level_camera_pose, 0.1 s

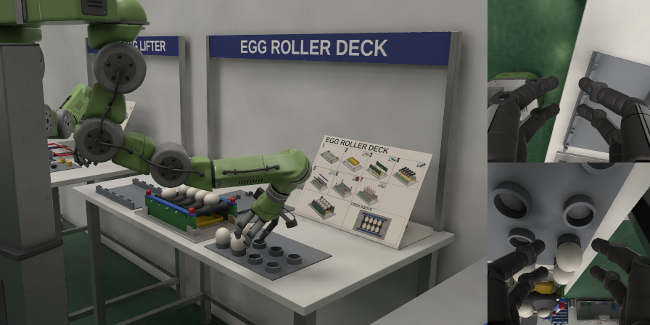R 21 515 1316, -42 85 31, -60 0 -80, 53, tips 18 -35 147, 18 34 146, -18 34 146, -18 -34 146. L -595 445 1896, 0 100 0, 59 0 81, 22, tips 18 18 147, 18 -19 147, -18 -19 147, -18 19 146. Base. Camera 1434, 0 23 97, 100 0 0
R505629579458585531440500420053t500500500i500500500m500500500r500500500 L351611724500600500559500581022t500500500i500500500m500500500r500500500 B500500500

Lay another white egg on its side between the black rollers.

R503636581459586530440500420053t500501500
